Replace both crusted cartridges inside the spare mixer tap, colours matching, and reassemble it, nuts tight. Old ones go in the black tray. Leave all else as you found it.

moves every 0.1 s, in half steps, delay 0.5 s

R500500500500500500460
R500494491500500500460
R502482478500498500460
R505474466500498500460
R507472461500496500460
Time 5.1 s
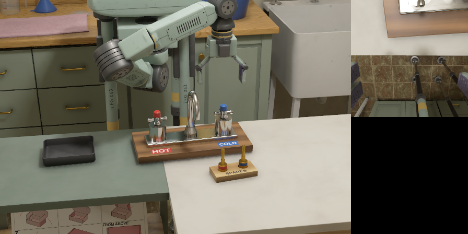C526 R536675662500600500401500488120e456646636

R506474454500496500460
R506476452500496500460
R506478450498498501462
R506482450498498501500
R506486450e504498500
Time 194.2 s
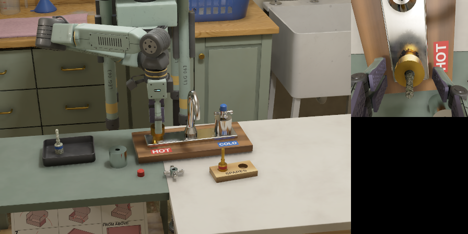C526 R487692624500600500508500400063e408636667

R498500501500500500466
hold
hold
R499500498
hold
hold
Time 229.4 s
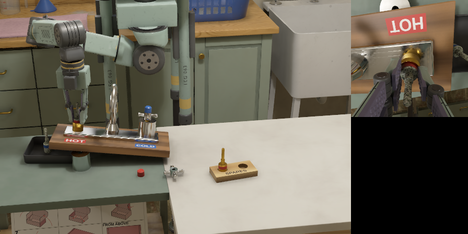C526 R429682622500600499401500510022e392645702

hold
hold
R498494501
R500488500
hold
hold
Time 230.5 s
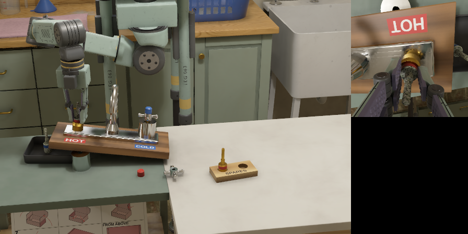C526 R429682622500600500401500510022e392644701

hold
R503504501
hold
hold
R501504502
R501494511
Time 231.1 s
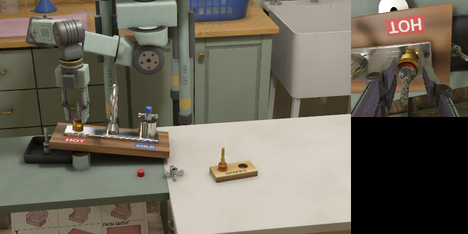C526 R429681622500600499401500511041e392644701

R504474529
R510450549
R517430563497498504500
R535446554494494505500
R562484533492490506500
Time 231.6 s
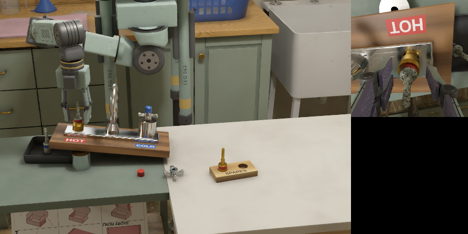C526 R429682622500600500401500511046e392645701

R580516515490488507500e506486490
R585524508490488507500e508482480
R576522508489490506500e509484478
R560518507491492505500e508486480
R540512504495494503500
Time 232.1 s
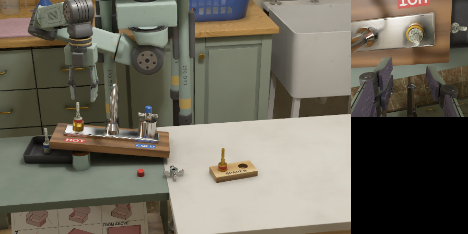C526 R435670635497600496400498508046e393640710

R519504502
hold
hold
R503498476504500503492
R509494452505500506500
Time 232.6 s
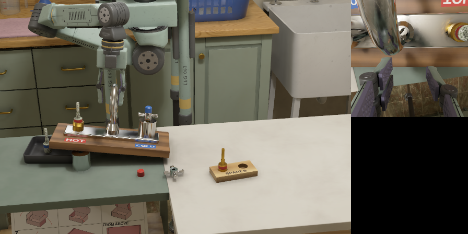C526 R454675637491599487400491499046e395636706

R510494445e516490435
R506494454e510502450
R500494466
R499496480
R498498492
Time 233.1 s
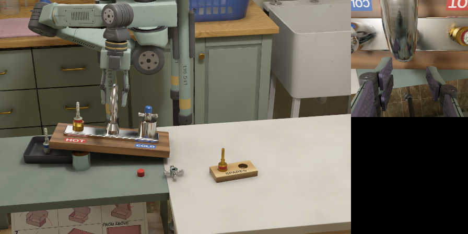C526 R455675634490599488400490498045e395634703

hold
R500500500
hold
R500500500500500500471
R500500500
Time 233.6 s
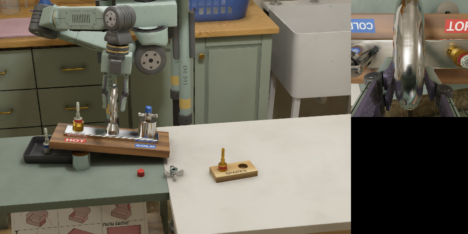C526 R456674624489599489401489498038e398632692

R502500499
hold
hold
hold
hold
hold
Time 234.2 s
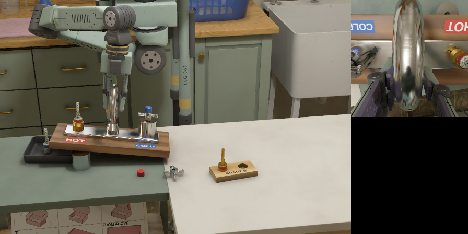C526 R456674624489599489401489498029e398633692

hold
hold
hold
R500496500
R500490500
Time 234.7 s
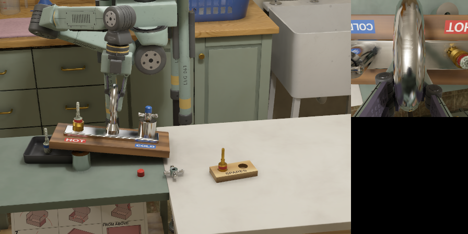C526 R456674624489599489401489498018e398632691

R500484500
R500476500
R499470498501502497500
R499462498
R498462501501500497500
R500466500501500497500
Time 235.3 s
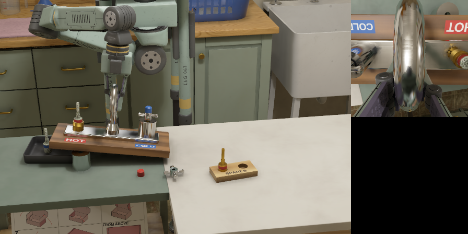C526 R456674624489599489401489498018e398632691

R500472500
hold
hold
hold
R503484505498500501500
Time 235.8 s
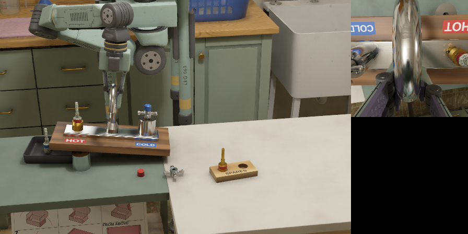C526 R455671623491599491400491498018e399632691

R503490505496500502500
R504496507496500502500
R503498505498500501500
R502500504
R501502502
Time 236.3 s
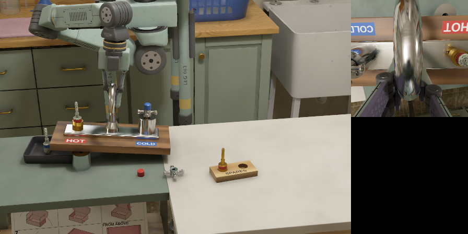C526 R455670623491599491400491498018e399632691

R500502500
hold
R500504500501500497500
hold
hold
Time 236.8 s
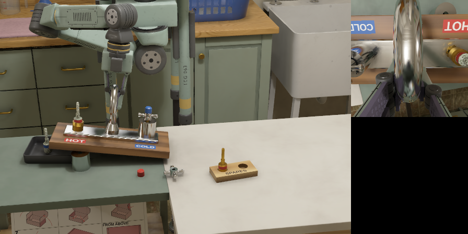C526 R456672624488599489401487499018e399631691

hold
R500500500500500500500
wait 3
R500500500500500500530
hold
hold
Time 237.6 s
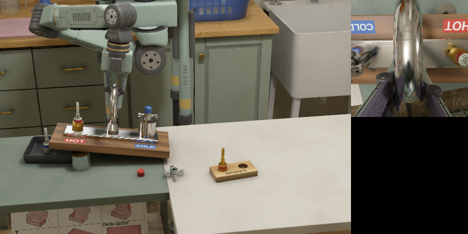C526 R456672624488599488401488499018e399632691

hold
hold
hold
hold
hold
R500502509502500499500
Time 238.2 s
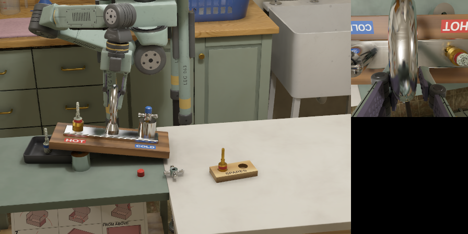C526 R455672624487598488401487499029e398632692

R500506527
R497508547502500499500
R491510556
R476512549502498499500
R452514525
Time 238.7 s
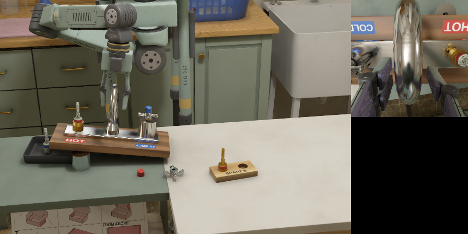C526 R456672624488599488401488499048e399632691

R435516505e483532545
R429516494e492512549
R431514493e499496555
R428514492e498504544
R434516482501500502500
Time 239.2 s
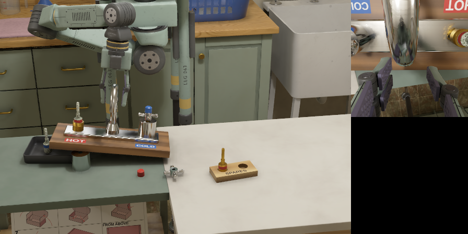C526 R454674635489599489401488498048e395636700

R456514462
R477512447
R493510443
R499508451
R501504472
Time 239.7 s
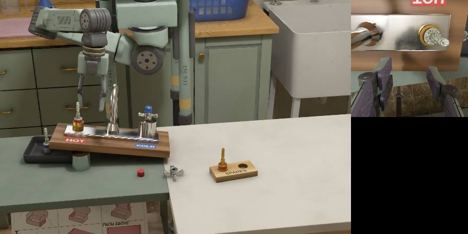C526 R436679635489599489401489498048e393640713

hold
hold
R500510500500500500496
R500524500
R499530498
